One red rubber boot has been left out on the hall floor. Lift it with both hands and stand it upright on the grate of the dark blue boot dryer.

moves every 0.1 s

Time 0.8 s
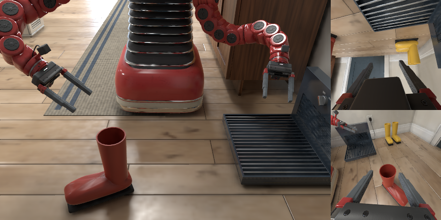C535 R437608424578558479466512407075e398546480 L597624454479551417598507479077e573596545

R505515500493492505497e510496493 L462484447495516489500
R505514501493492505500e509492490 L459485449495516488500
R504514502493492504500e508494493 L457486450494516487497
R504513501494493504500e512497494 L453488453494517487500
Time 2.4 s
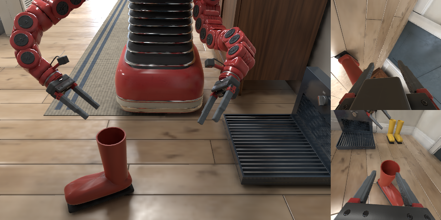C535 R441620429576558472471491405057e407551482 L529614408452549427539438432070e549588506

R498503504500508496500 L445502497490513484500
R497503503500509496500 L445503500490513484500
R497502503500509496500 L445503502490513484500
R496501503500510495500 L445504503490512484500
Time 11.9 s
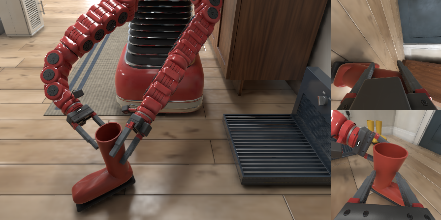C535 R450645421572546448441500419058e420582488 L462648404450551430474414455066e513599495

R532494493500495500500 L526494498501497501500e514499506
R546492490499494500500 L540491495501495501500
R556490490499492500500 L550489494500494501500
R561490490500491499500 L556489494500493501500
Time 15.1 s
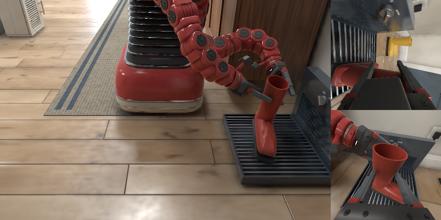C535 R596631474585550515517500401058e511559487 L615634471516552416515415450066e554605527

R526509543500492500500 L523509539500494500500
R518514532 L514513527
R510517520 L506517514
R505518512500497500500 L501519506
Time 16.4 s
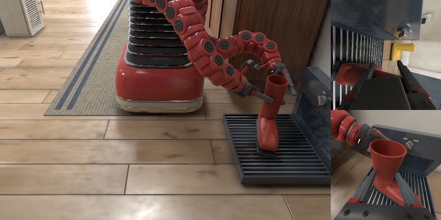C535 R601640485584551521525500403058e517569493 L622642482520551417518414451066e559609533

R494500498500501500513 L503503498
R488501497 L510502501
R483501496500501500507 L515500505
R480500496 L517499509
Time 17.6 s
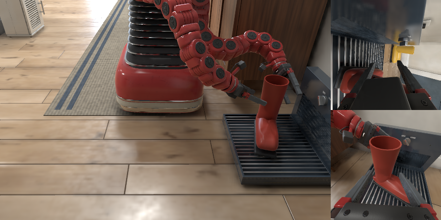C535 R593640483584550520524500403079e512565489 L629642485520551416518414452066e566609536

R500491501e504496505 L499490500e504492500
R499483501e503488503 L499483499e504485501
R499476501e503480501 L499476499e504479502
R499471501e503474501 L500470500e505475501
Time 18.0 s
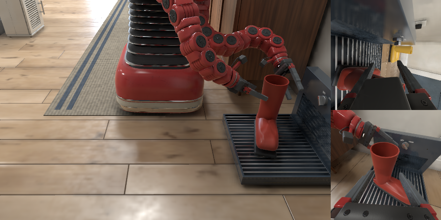C535 R593633483584550520524500403079e512560490 L629636485520551416518414452066e566604535

R499472501e503475501 L500471500e505476501
R499474501e503478501 L500474500e505477501
R499475500e503480502 L500476500e505478502
R499475500e503480502 L500475501e505478502
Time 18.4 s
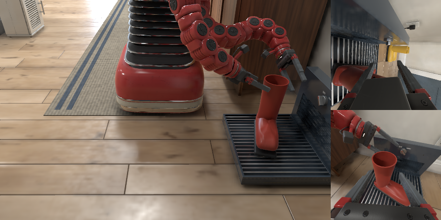C535 R593623483584550521524500403079e512550490 L629626485520551416518414452066e566595535

R499477500e503482502 L500476501e505479502
R499477500e503482501 L499477500e505479502
R499476500e503480502 L499476500e505478502
R499475501e504480502 L500475500e505477502
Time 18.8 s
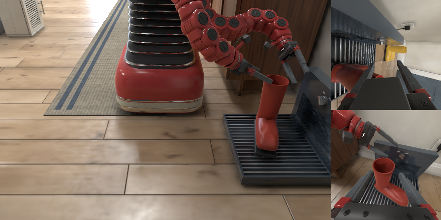C535 R593614483584550520524500403079e512541490 L629617485520551416518414452066e566586535

R499475501e504479502 L500474500e505477502
R499476501e504481502 L500476500e505478502
R499476500e504481502 L499476500e505478502
R499479501e504484503 L499478500e505479502
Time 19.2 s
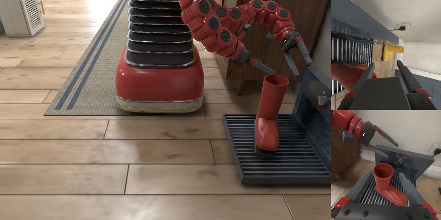C535 R593605483584550520524500403079e512532490 L629608485520551416518414452066e566577535

R499483500e504489503 L500483500e505482503
L500490500e506489503
hold
hold
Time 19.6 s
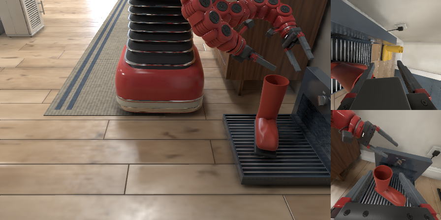C535 R593602482584550520524500403079e512528490 L629605485520551416518414452066e565572535

hold
R499499502
hold
hold
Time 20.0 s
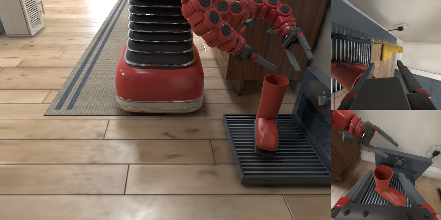C535 R593602483584550520524500403079e512528490 L629605485520551416518414452066e565572535

hold
hold
hold
hold
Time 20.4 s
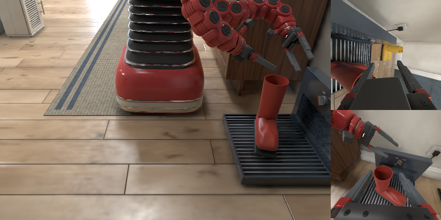C535 R593602483584550520524500403079e512528490 L629605485520551416518414452066e565572535

hold
hold
hold
hold
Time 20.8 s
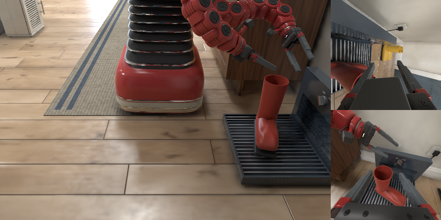C535 R593602483584550520524500403079e512528490 L629605485520551416518414452066e565572535

done
